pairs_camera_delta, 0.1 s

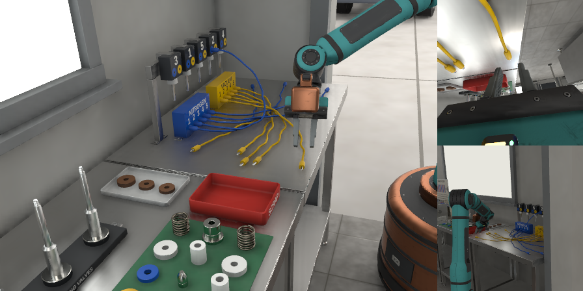R 224 -8 1102, -11 97 -22, 97 5 -25, 31. Camera 1349, -6 -90 -44

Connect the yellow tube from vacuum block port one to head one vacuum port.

position x=+0 y=+2 z=+2 rotation rx=+0.0 ry=-0.3 rz=-0.1
